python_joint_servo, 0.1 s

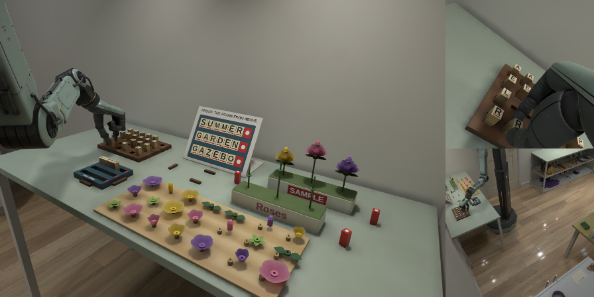R joints -87 14 89 -28 -75 46, 191 573 50, 2 2 -100, 75 66 3, 2, tips 19 40 148, 21 70 150, 8 52 84, -13 49 74. Torso joints 693. Camera 351 -544 445, 22 90 -38, 97 -23 3
arm.servo_j([-1.515, 0.238, 1.546, -0.482, -1.307, 0.807])
arm.gripper.move(0.002)
arm.move_thumb(0.019, 0.040, 0.148)
arm.move_index(0.021, 0.070, 0.150)
arm.move_middle(0.008, 0.052, 0.084)
arm.move_ring(-0.013, 0.049, 0.074)
torso.move(0.693)

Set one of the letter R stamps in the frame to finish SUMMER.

arm.servo_j([-1.515, 0.239, 1.576, -0.478, -1.335, 0.792])
arm.gripper.move(0.000)
arm.move_thumb(0.021, 0.054, 0.144)
arm.move_index(0.023, 0.058, 0.146)
arm.move_middle(0.008, 0.052, 0.080)
arm.move_ring(-0.013, 0.050, 0.071)
